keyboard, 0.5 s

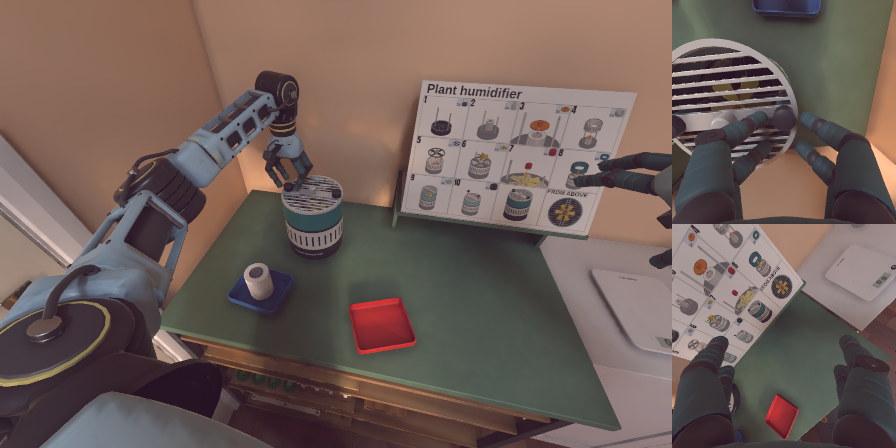R 393 230 263, 24 77 59, 52 41 -75, 112, tips 19 -66 131, 19 66 131, -19 66 131, -19 -66 131. L -119 400 580, 0 100 0, -95 0 30, 33, tips 18 24 131, 19 -25 131, -19 -22 130, -19 22 130. Base. Head 32 44. Camera 1415, 0 69 72, 100 0 0

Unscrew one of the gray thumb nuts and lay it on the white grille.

L> d10 s16 e60 x1 ring 0 1 0
